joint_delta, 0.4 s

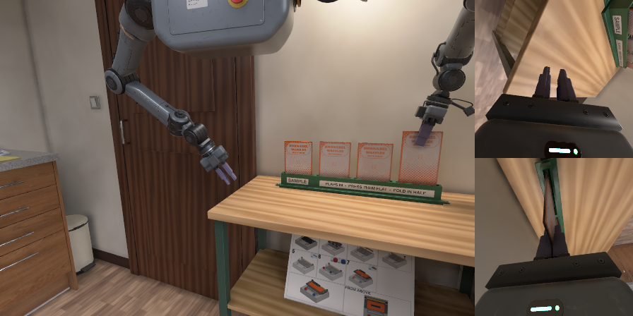R joints 22 84 -46 83 -65 13 5, 352 -564 1009, 5 28 -96, -99 16 0, 7. L joints 44 51 -117 117 -1 -28 -51, 217 80 884, 15 -55 -82, 22 -79 57, 18. Torso joints 604. Base. Camera -692 -223 1164, 94 28 -21, 28 -96 -3

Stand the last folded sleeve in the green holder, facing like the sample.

R500467490464504484479493
